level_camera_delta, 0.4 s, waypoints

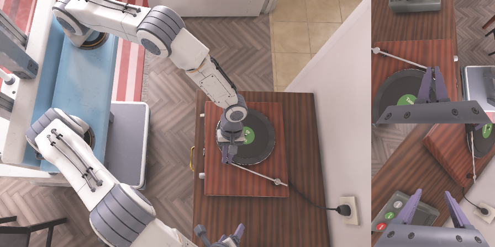R 142 911 -98, 38 88 27, 72 -47 51, 60. L 137 928 139, 2 88 -48, -100 0 -4, 8. Camera 1045, -1 96 28, 100 1 0

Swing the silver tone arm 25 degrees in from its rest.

R500500500 L507500512500502500493
